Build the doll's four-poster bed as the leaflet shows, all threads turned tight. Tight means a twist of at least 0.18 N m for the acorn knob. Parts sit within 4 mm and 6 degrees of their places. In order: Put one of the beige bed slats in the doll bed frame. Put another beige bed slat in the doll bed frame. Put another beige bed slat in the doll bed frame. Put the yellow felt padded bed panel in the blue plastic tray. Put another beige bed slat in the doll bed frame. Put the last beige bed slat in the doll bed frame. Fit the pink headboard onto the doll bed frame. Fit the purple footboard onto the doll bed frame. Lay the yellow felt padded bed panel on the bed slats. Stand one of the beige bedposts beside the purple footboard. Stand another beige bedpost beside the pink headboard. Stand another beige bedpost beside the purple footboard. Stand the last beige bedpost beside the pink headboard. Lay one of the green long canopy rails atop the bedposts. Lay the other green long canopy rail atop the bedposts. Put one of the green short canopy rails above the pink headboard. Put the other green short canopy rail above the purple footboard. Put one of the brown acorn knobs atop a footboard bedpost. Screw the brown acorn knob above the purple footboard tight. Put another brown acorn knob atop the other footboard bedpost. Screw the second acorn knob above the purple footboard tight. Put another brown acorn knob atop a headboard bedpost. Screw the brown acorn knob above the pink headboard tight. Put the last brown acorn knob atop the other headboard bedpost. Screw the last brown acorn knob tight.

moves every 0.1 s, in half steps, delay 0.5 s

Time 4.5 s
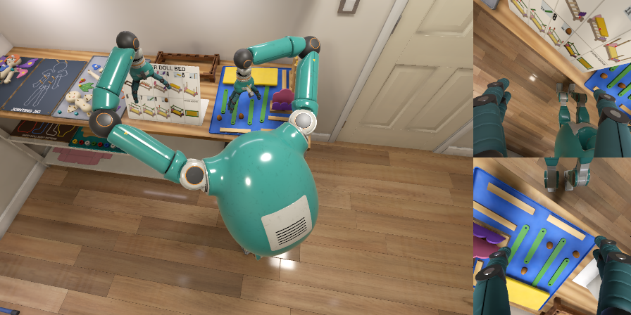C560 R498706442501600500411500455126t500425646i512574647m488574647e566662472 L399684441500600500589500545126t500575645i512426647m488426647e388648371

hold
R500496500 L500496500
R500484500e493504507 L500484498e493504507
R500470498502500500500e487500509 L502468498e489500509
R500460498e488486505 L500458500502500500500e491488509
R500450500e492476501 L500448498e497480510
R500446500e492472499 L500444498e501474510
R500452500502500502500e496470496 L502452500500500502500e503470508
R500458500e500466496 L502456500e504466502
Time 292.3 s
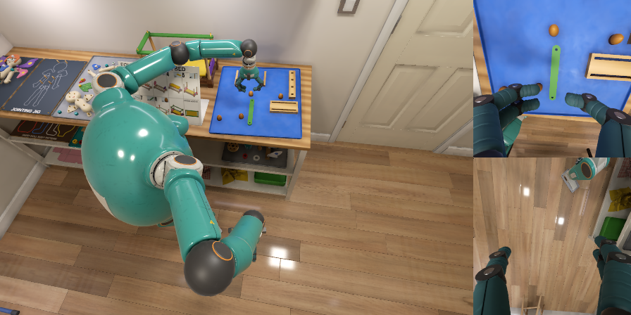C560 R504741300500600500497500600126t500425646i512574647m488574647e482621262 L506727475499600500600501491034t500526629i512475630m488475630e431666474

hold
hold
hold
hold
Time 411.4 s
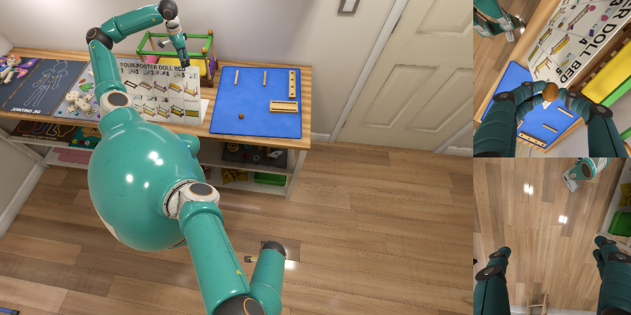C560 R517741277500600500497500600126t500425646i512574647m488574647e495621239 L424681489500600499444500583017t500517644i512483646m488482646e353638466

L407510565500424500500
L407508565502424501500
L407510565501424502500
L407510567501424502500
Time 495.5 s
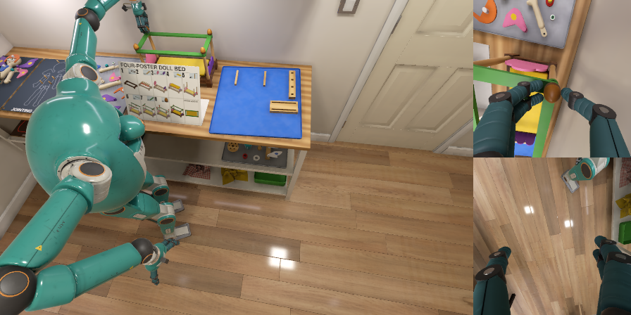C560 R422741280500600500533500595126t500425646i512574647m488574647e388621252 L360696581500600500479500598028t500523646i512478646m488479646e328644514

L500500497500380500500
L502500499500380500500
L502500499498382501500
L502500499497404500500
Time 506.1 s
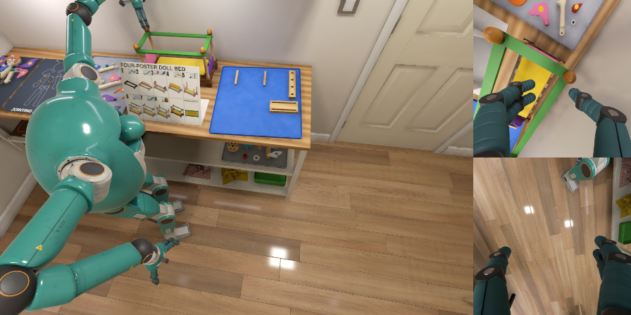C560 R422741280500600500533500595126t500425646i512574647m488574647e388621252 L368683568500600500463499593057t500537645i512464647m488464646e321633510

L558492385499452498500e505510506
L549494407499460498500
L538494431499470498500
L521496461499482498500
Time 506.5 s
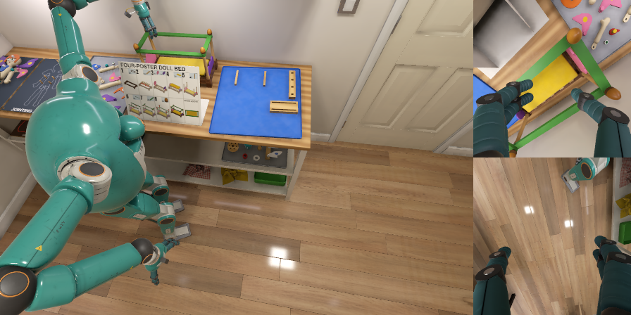C560 R422741280500600500533501595126t500425646i512574647m488574647e388621252 L381681543499600501433499574059t500539645i512462647m488463646e317623504

hold
hold
hold
hold
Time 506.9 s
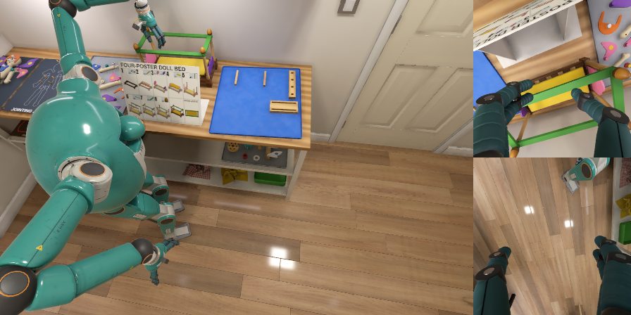C560 R422741280500600500533500595126t500425646i512574647m488574647e388621252 L391680522500600501414499551059t500539645i512462647m488463646e318626506

hold
hold
hold
hold
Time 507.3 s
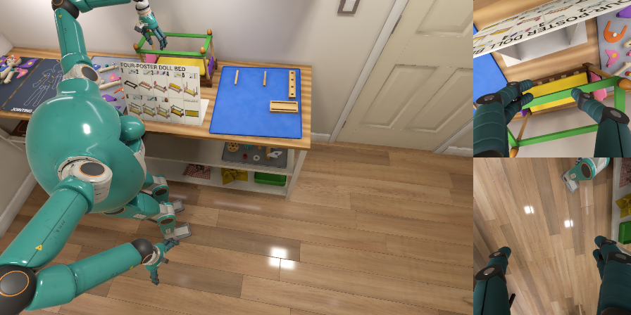C560 R422741280500600500533500595126t500425646i512574647m488574647e388621252 L392680521500600501412500548059t500539645i512462647m488463646e319626507

hold
hold
hold
hold
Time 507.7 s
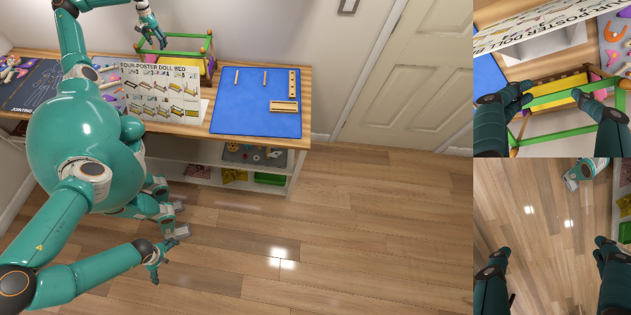C560 R422741280500600500533500595126t500425646i512574647m488574647e388621252 L392680521500600500413500548059t500539645i512462647m488463646e319626507

hold
hold
hold
hold
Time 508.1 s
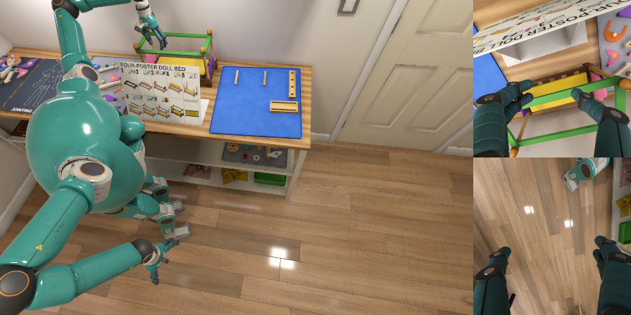C560 R422741280500600500533500595126t500425646i512574647m488574647e388621252 L392680521500600500413500548059t500539645i512462647m488463646e319626507

done
